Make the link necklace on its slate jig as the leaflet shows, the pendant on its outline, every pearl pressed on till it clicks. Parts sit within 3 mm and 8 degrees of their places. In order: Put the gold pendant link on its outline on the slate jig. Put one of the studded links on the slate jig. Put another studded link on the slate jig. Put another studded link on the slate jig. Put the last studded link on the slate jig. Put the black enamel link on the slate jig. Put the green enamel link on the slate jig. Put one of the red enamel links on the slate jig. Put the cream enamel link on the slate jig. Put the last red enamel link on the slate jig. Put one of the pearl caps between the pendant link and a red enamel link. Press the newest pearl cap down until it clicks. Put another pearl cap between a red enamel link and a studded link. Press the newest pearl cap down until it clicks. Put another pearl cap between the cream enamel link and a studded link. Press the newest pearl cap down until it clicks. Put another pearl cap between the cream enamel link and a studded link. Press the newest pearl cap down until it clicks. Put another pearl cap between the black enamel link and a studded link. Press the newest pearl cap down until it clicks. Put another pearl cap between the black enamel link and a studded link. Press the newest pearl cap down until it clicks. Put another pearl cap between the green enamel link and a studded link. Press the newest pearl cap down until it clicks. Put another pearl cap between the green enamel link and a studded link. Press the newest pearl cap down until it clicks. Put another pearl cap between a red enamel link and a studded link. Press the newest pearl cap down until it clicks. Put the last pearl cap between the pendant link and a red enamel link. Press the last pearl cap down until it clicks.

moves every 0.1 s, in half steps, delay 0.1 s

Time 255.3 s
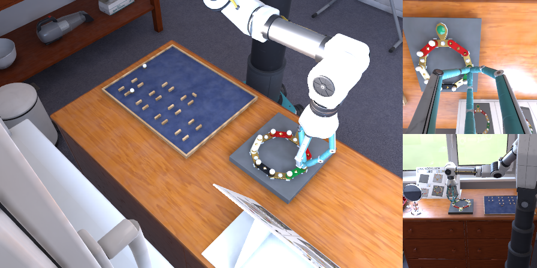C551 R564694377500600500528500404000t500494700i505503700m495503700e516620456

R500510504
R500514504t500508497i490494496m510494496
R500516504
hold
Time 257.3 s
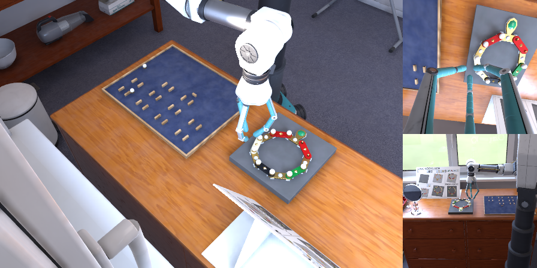C551 R528692401501600500544499410021t500483699i514508699m485508699e478622476

R389496576500482502500
R389496578500484500500
R387496578500484500500
R387498578502482500500
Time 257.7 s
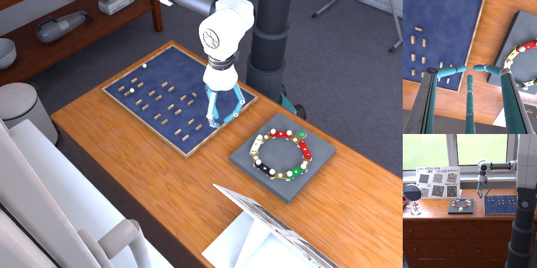C551 R508692414500600499553499415021t500483699i514508699m485508699e459615489

R389498576502482502500
R389498576502482502500
R389496576500482500500
R389496578500482500500
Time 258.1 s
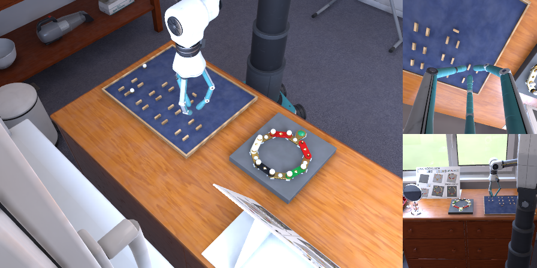C551 R489692427500600500562500421021t500483699i514508699m485508699e444602503

R389496578500484502500
R389498578500484502500
R387498576500484502500e490482606
R387498576500484502500e514516618
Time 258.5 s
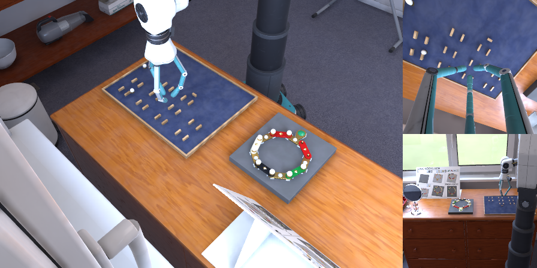C551 R472692438501600500569499427021t500483699i514508699m485508699e436593519

R387498576500484502500e536544621
R389500576500486502500e550556611
R401512570500486502500e549550587
R419524557502488502500e545546559
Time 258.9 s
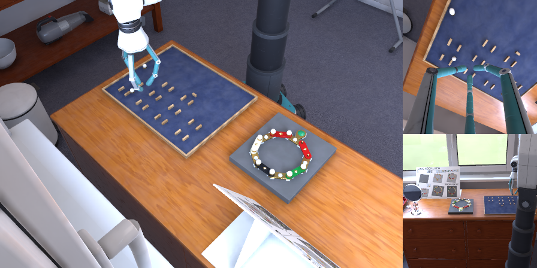C551 R450692452501600499576499435021t500483699i514508699m485508699e440597540

R449536539e541546531
R474538520502494502500e530538510
R492526506e516522500
R498514502
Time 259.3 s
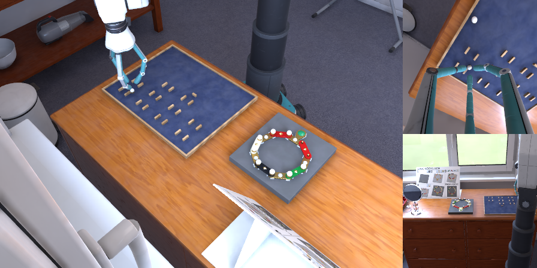C551 R441698459501600500579500439021t500483699i514508699m485508699e448605549

hold
hold
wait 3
R504498498
R504498496
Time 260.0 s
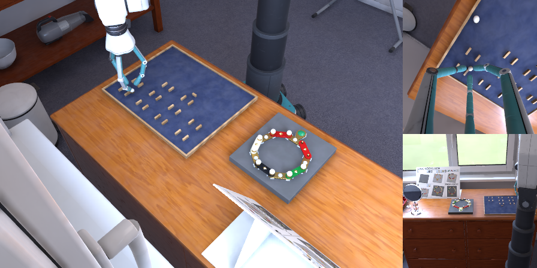C551 R441699459500600500579500439021t500483699i514508699m485508699e449606549

hold
hold
hold
R504506500
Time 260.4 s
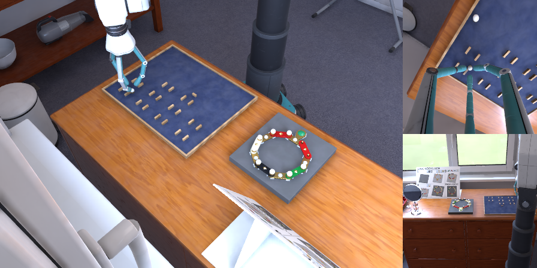C551 R441699458500600500579500439021t500483699i514508699m485508699e448606548

R504514500498500500500
R504520500
R502520502
R502516502
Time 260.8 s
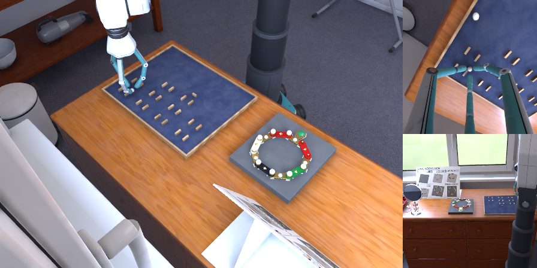C551 R442701458500600500579500439021t500483699i514508699m485508699e449607548

R502512502
hold
R502502500
hold
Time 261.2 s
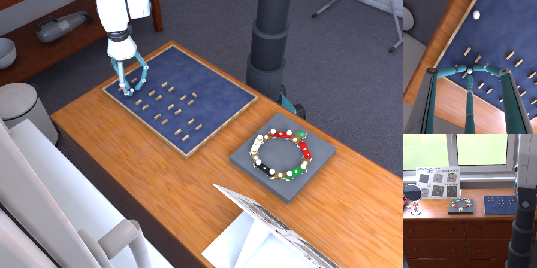C551 R441704458500600500579499439021t500483699i514508699m485508699e450608548

Rt500502500i498499500m502499500
Rt500504500i496498500m504498500
Rt500504500m504498500
Rt500504500i496498500m504498500
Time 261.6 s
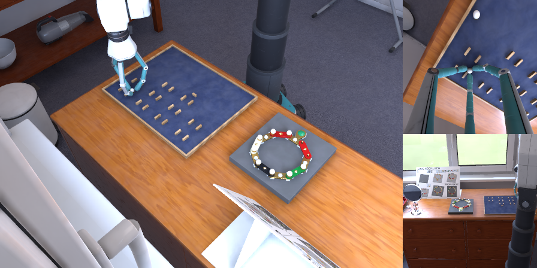C551 R441704458500600499579499439015t500486699i512507699m488507699e450608548

Rt500504500i496498500m504498500
Rt500501500i500499500m504497500
Rt500503499i495497498m505497498
Rt500507497i489494495m510494495
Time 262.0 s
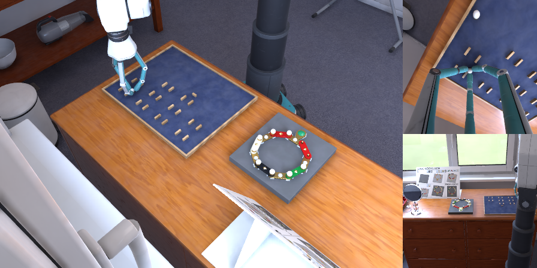C551 R441704458500600499579499439011t500488700i510506700m490506700e450608548

Rt500510496i487493494m512493494
hold
hold
R504478500m512493495
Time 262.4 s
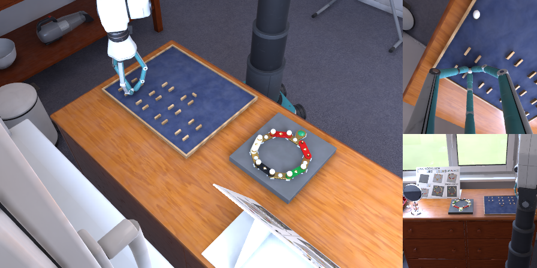C551 R441704458500600499579499439008t500489699i509506699m491505699e450608548

R510458498t500509497i487492495
R530438486m513493495
R557430469
R585440453m513492494
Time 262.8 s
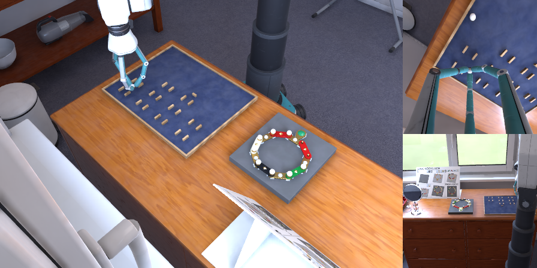C551 R443699457500600499579499439008t500489699i509505699m491505699e449606548

R605460442t500510496
R615478436
R619488434
R619494432
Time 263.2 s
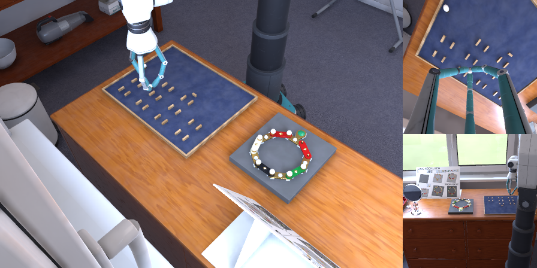C551 R461691447500600499579500439008t500490698i509505699m491505699e448609540

R621496432
R621498432e530542405
R621498434e538542405
R621498434e546542405
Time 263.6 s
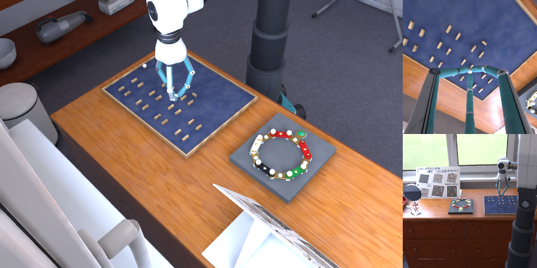C551 R482691435500600500579500439008t500490698i509506699m491505699e451615525

R619496434
R619496434
R621496434
R621498434
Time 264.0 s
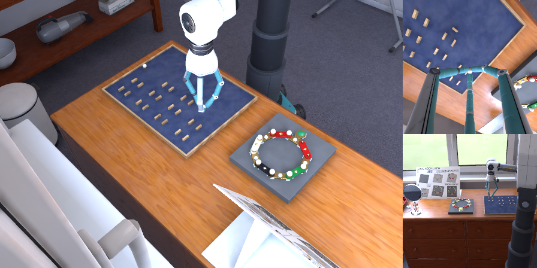C551 R502690424500600500579500439008t500490698i509506699m491505699e460622508

R621498434
R621496434
R621496436
R619496436
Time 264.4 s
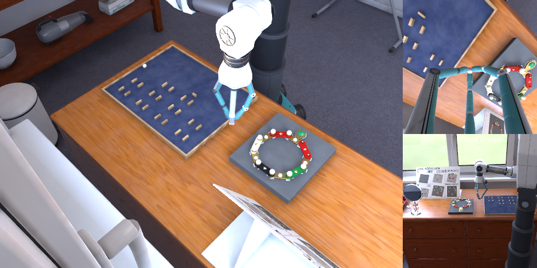C551 R520691413500600500579500439008t500490698i509506699m491505699e474628492

R619496436
R619496436
R619496436t500509497i486491494m514493494
R619496436
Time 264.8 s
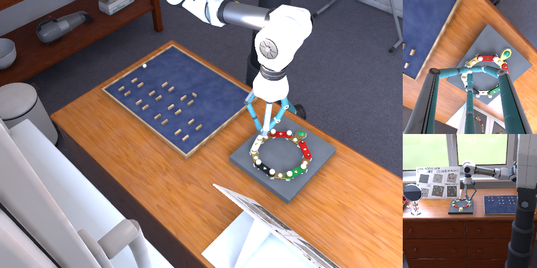C551 R540691402500600500579500439008t500490698i509506699m491505699e491630478

R617496436
R609496442
R595500450
R569508465
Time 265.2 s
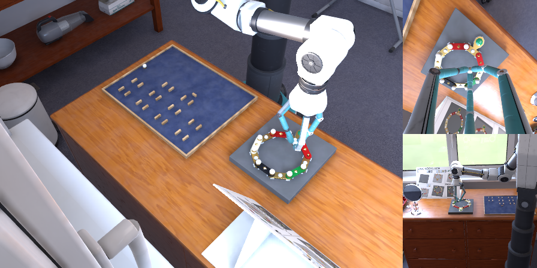C551 R562691389500600500579500439008t500490698i509505699m491506699e509627466

R544516477
R522514490
hold
hold
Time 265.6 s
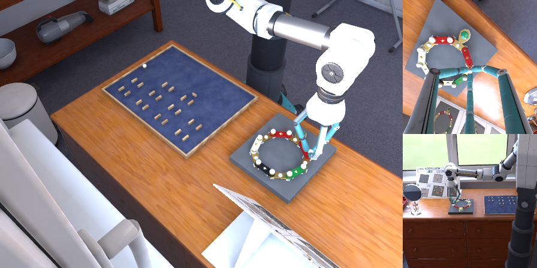C551 R569693385500600500579500439008t500490698i509505699m491506699e518625462

hold
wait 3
R500498504
R498498506
hold
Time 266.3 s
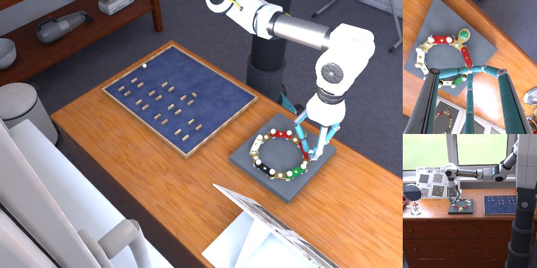C551 R569693385500600500579500439008t500490698i509505699m491506699e518625462

hold
Ri485492494m513491494
hold
hold
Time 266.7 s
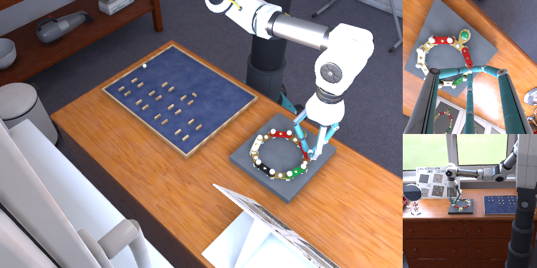C551 R569694385500600500579500439008t500490698i509505699m491505699e518625462

R502504510
R502510516
R502512516
R502510510
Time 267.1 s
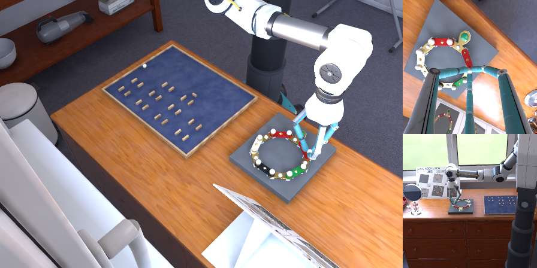C551 R569695386500600500579500439008t500489698i509506699m491505699e518626463

R502510504
R502512502t500507498i489494496m511494496
Rt500502500i496498499m504498499
Rt500499500i501500500m499500500
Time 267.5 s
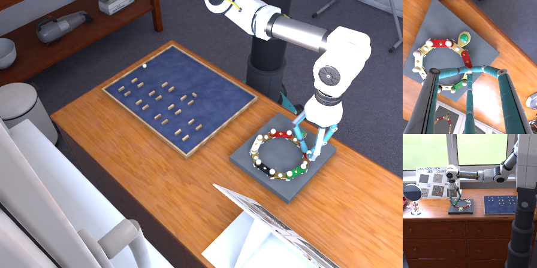C551 R569697387500600500579500439009t500489699i509506699m491505699e518627464

Ri501501500m499501500
Rt500498500i502501500m499501500
Rt500498500i502501500m498501500
Rt500498500
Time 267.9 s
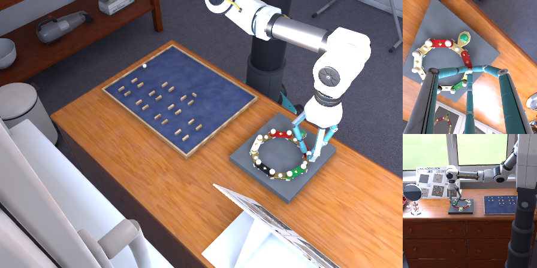C551 R569697387500600500579500439013t500487699i511507699m489506699e518627464

Ri502501500m497501500
Rt500498500i502501500m498501500
Rm498501500
R500496504t500499501m500501500
R500488504
R500480504i499499500m501500500
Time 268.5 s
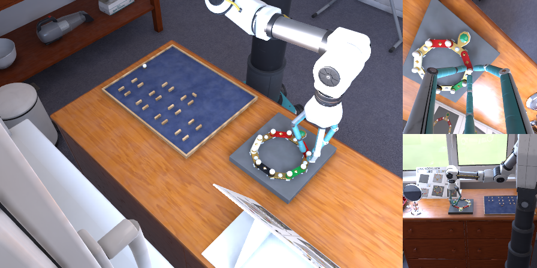C551 R569697387500600500579500439020t500484699i514508699m486508700e518627464

R500478502t500501500
R500482502
hold
hold
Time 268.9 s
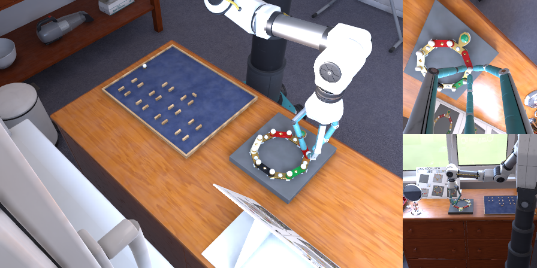C551 R569695387500600500579500439018t500485700i513508699m487508699e517626463

hold
Rt500505500i496498500m504497500
hold
Rt500505500i496498500m504497500
Rt500505500i496498500m504498500
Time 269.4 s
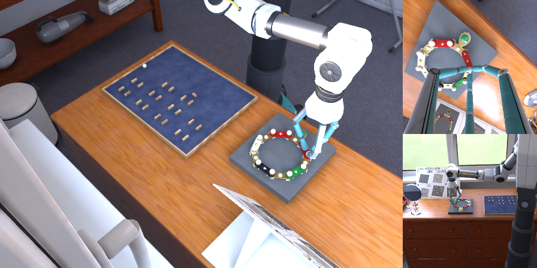C551 R569694387500600500579500439011t500489700i510506699m490506699e517626463

Rt500505500i496498500m504498500
Rt500505500i496497500m505498500
Rt500504500i496497500m504498500
Rt500503499i498498499m503498499
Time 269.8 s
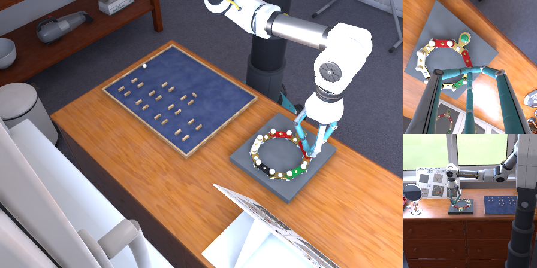C551 R569694387500600500579500439000t500494700i506504700m494504700e517626463

Rt500506498i494496497m507496497
R502500502i493496497
R502504502t500506498
R502510502
R500512504
R500514504t500507498i492494497m509494497
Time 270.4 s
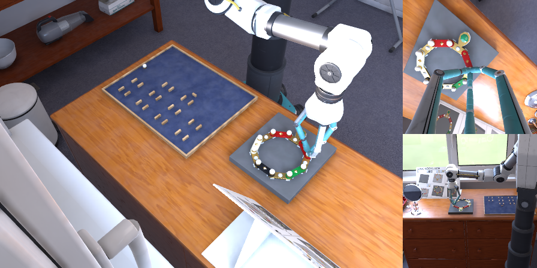C551 R569695387500600500579500439000t500496700i505504700m495504700e518626463

R500516504t500508497i490494496m510494496
hold
hold
hold
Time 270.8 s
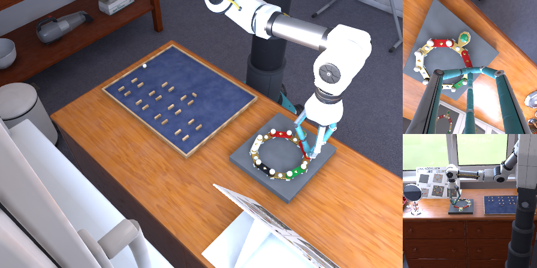C551 R569696387500600499579499439000t500496699i505504699m495504700e518626463

hold
hold
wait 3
R498494506t500507498i492494497m509494496
R490476512500498502500t500501499i498498498m502498498
